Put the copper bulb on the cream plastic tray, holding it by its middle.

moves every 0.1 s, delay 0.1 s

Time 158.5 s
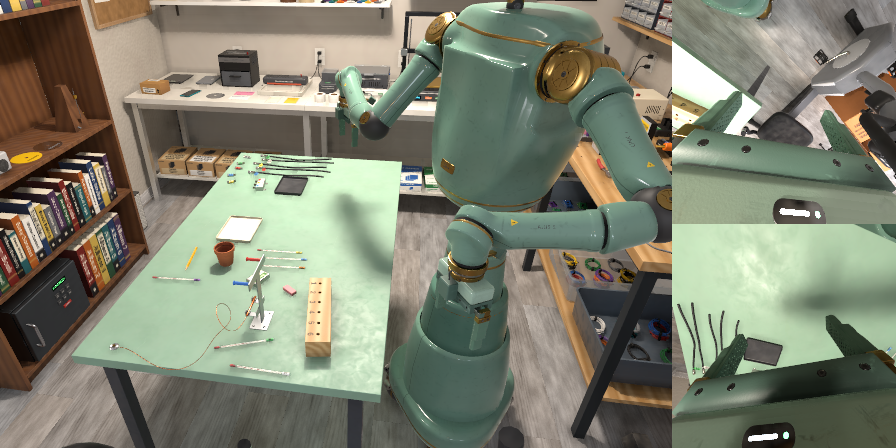C531 R511658651500600500535500406110e529619583 L558661416500600499535499406110e630595411

hold
B501500503
B504500512
L500500500 B507501524
B511502535
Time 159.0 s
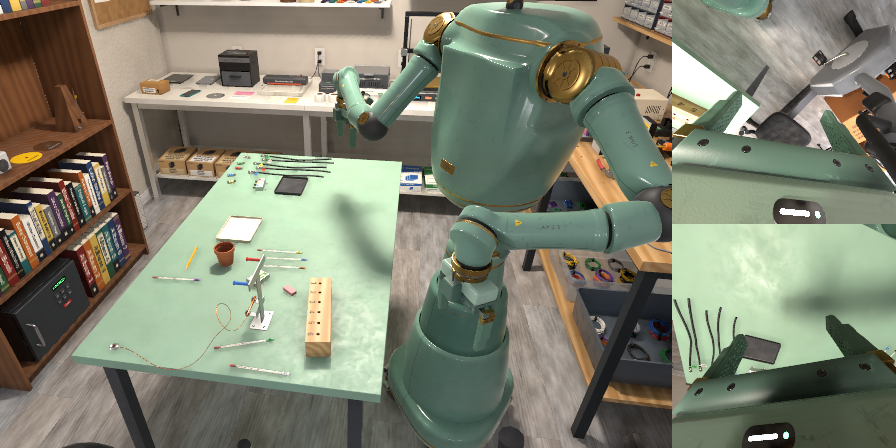C531 R507658648500600500537500407110e528619582 L560660415500600499537499407110e631595411

B515502546
B518502556
B520503564
B522503570
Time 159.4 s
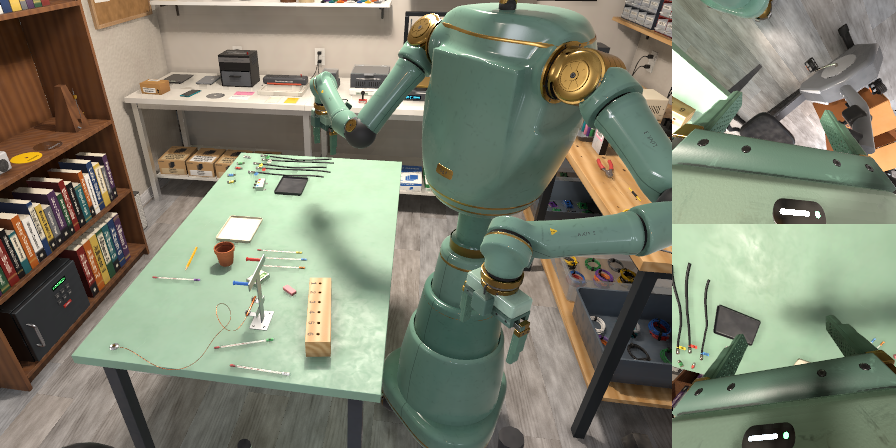C531 R487658629500600500550500414110e518619568 L573661406500600499550499413110e642595412

B524503576
B525504579
B525504579
R501499500 B525504579
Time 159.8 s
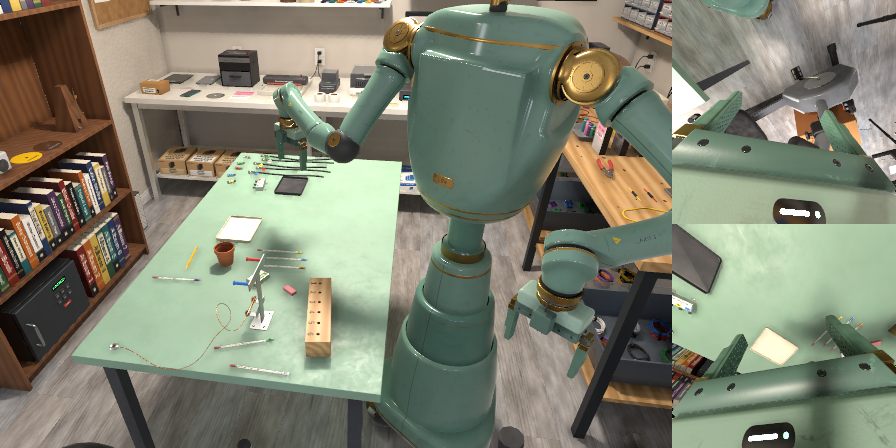C531 R461658594500600500569500427110e505619543 L595661396500600499568499427110e661595418

B524504575
B523503572
B521503565
B518502557
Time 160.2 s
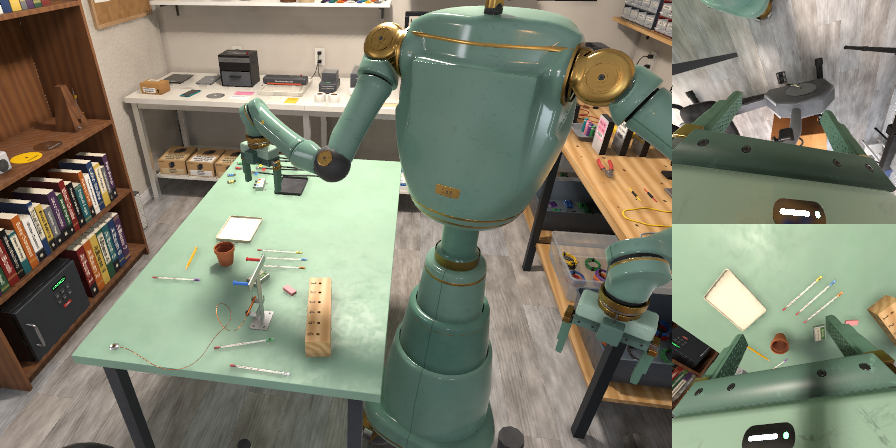C531 R444658556500600500583500444110e498619515 L617661392500600499582500443110e677595428

B515502548
B512502537
B508501526
B504500513
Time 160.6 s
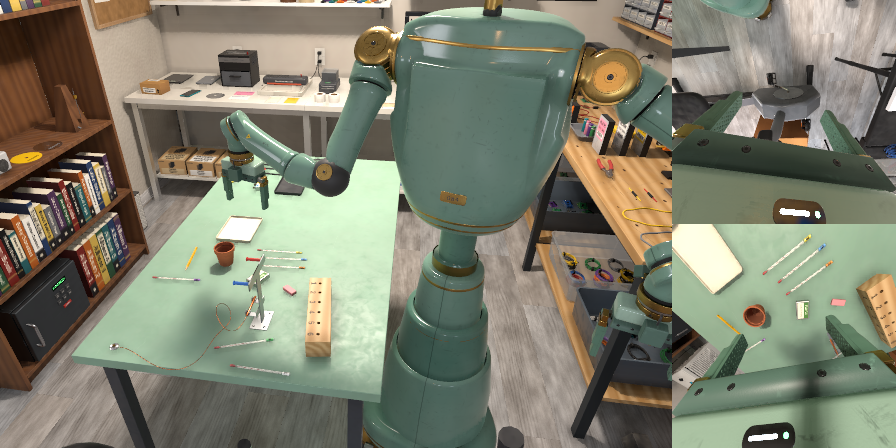C531 R438658532500600500589500455110e497619496 L631661392500600499589500455110e687595436

hold
hold
hold
hold
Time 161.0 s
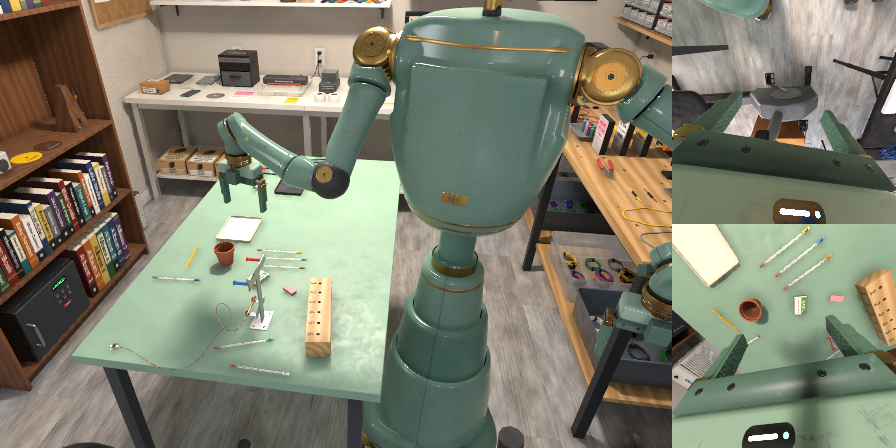C531 R437658530500600500590500456110e497619493 L633661392500600499590499456110e688595437

R500499498500500499492
R500498491499499496500
R500496482497497493482
R500494471495496489500
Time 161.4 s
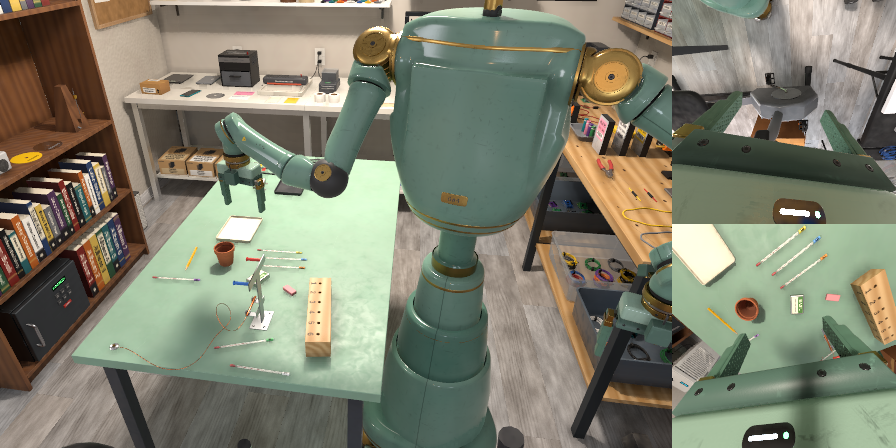C531 R437657527504600499590496457088e496617492 L633661392500600499590499456110e688595437

R500492463494495486485
R500490459494494484500e479460476
R501489459494494484486e479458479
R500488459494494484500e480462486
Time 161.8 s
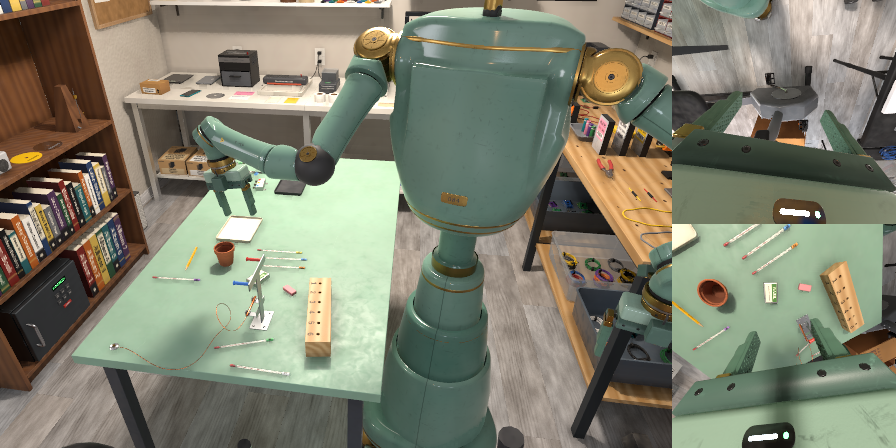C531 R437654511525597492590474466058e489605484 L633661392500600499590499456110e688595437

R500489460494494485485e481465491
R500489460494494485500e479466496
R500489459494494484485e477466501
R500488460494494484500e475471507
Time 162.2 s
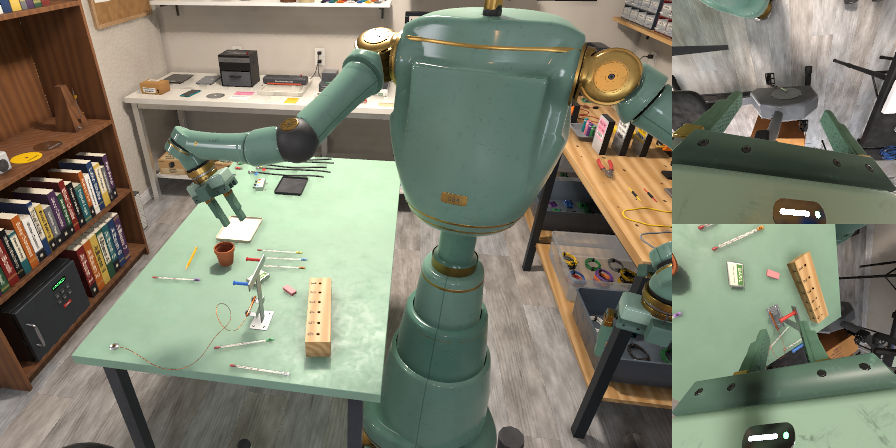C531 R437649494547588488584452476029e480589479 L633661392500600499590500456110e688594437

R499488461494494485492e475475512
R499490468495495488500e479484515
R499491476496496491500e483491515
R500495488e491496508
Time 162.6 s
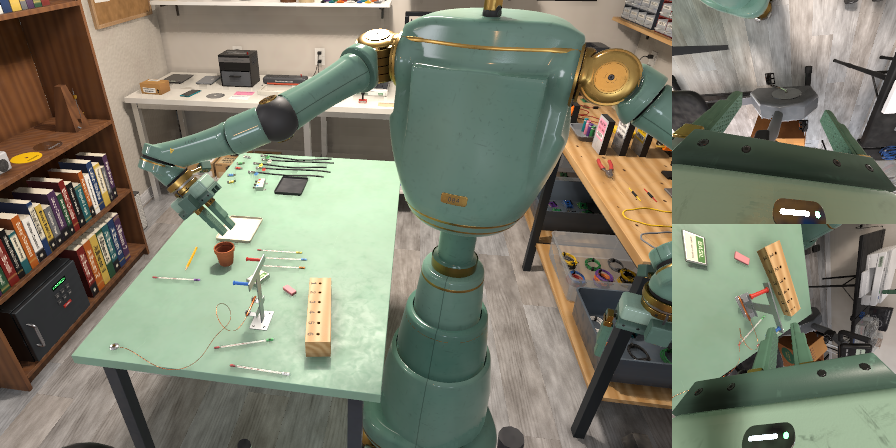C531 R437645479565575487574434487019e470579484 L633661392500600499590500456110e688595437

R500498496498500499500
hold
hold
hold
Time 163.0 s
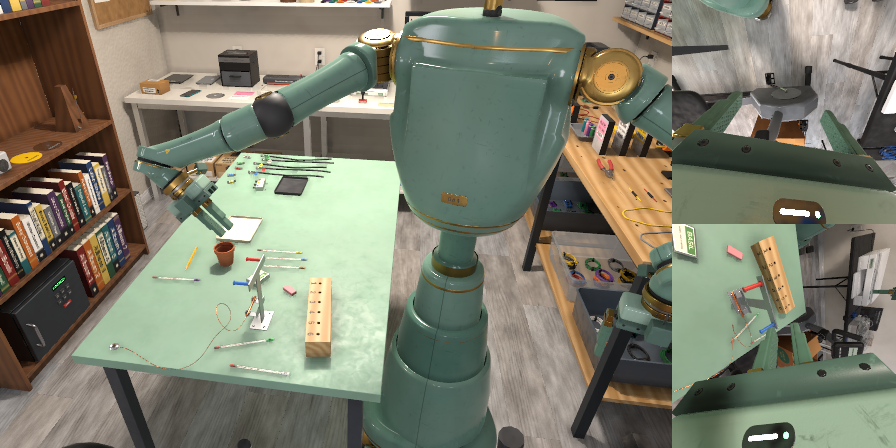C531 R437644477567573486572432489019e468578486 L633661392500600499590500456110e688595437

R500503500 L500503500
R500508500e500511500 L500508500e501502497
R500514501e501518498 L500514501e502506495
R500520501e501522497 L500518501e502512495
R500523500e500525498 L501523500e501516496
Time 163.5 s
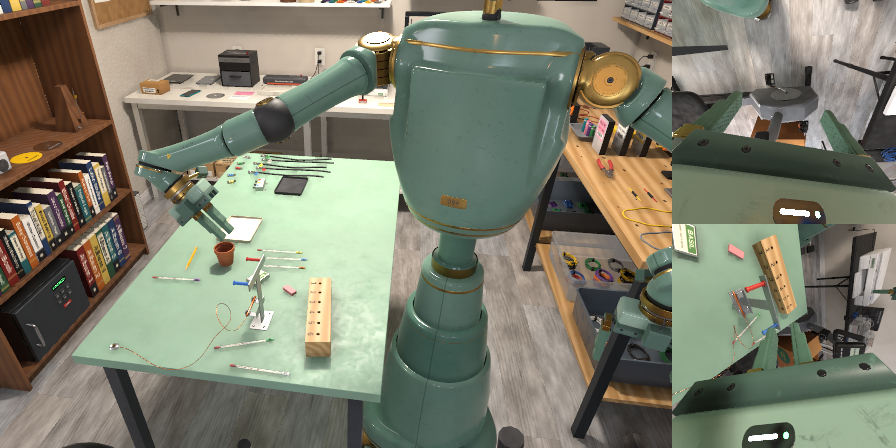C531 R437648478567573486572432488019e468582486 L632664392500600499590499456110e689596436

R500526500e500527499 L501526500e500518497
R500523500501500500500e500524498 L500523500e500517497
R501521500e500522497 L500520500e501517497
R501519500e500520496 L500518500e501516497
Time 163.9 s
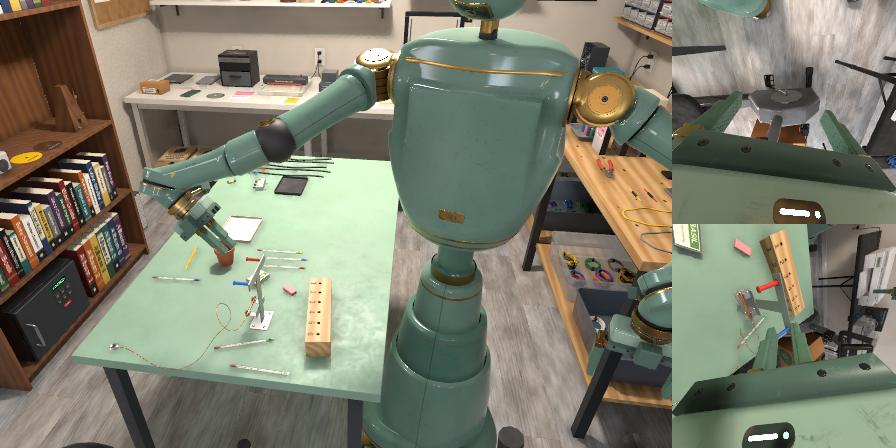C531 R437658477567573486572432488019e468593485 L633675392500600499590499456110e689603435

R500520501e500521497 L501519500e501516497
R500519501e499520496 L500519501e501517497
R500520500e499521496 L500520501e500518497
R500519500e499520495 L500520500e500517497
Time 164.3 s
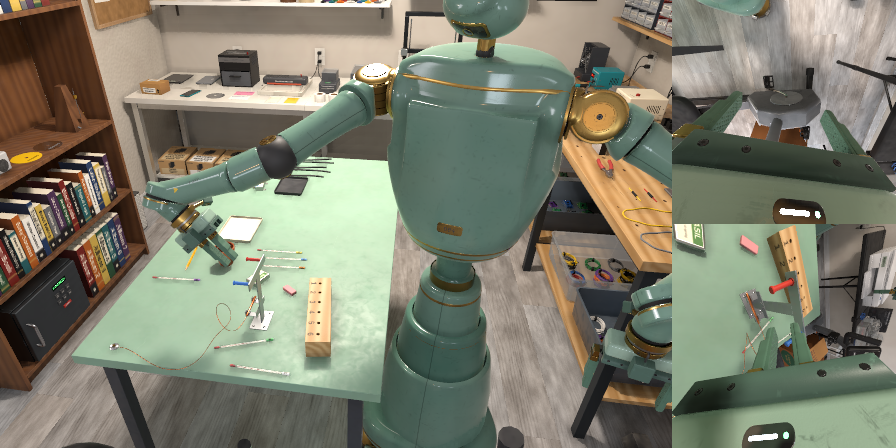C531 R437667478567573486572432488019e468602484 L633683392500600499590499456110e689610434

R500518500e499519495 L500519500e501516497
R501519500e499520495 L500519501e501517497
R501519500e499520495 L500519501e501516497
R500520501e499520495 L500519500e500516497
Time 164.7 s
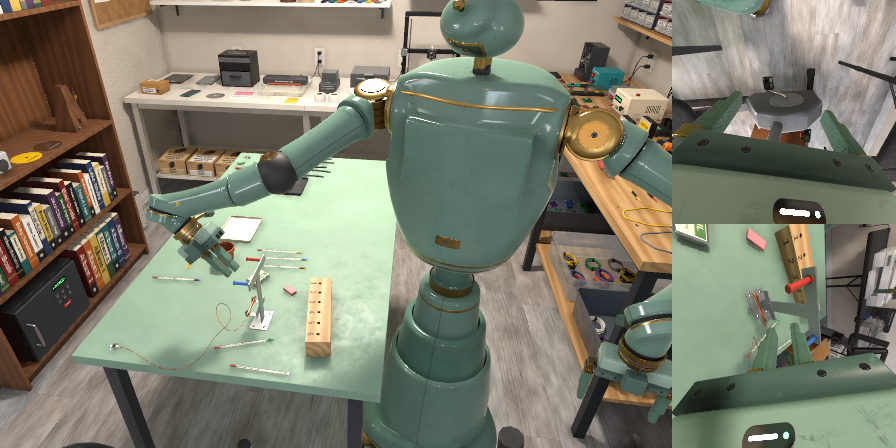C531 R437675477567573486572432488019e468610482 L633692392500600499590499456110e690617433

R500519501e499519495 L500519500e500516497
R500518500e499519495 L501518501e501516497
R500518500e499519494 L501518500e501515497
R501519500e499519494 L500519500e500516496
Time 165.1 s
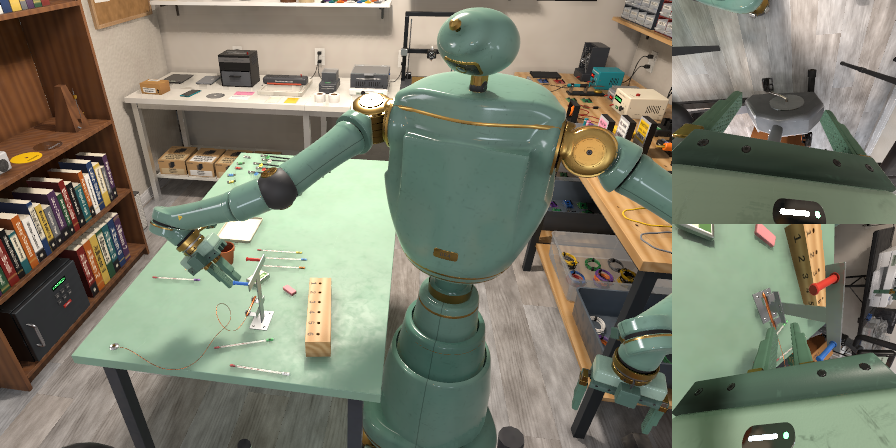C531 R437684477567573486572432488019e468618479 L633700392500600499590499456110e690624432

R501518500e499519494 L500518500e500515496
R500516500e499517494 L500516500e501513496
R500513501e498514492 L500513500e502511496
R500508501e498509493 L500508500e502508496
